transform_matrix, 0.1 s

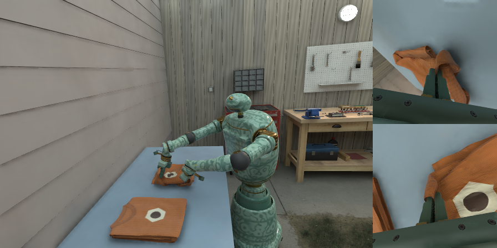R 680 -79 72, 29 -11 -95, -60 -80 -9, 4. L 531 11 66, -12 -70 -71, 86 28 -42, 2. Base. Camera 887 1089 723, -32 -91 -25, -93 35 -7
right matrix: 0.748 -0.596 0.292 0.680 -0.593 -0.798 -0.110 -0.079 0.298 -0.091 -0.950 0.072; gripper: 0.004
left matrix: -0.489 0.864 -0.116 0.531 0.660 0.280 -0.697 0.011 -0.570 -0.418 -0.708 0.066; gripper: 0.002
base: 0.000 0.000 0.000

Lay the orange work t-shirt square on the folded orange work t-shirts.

right matrix: 0.748 -0.596 0.291 0.680 -0.593 -0.798 -0.110 -0.078 0.298 -0.090 -0.950 0.077
left matrix: -0.492 0.862 -0.120 0.530 0.665 0.283 -0.691 0.012 -0.562 -0.420 -0.712 0.072; gripper: 0.000
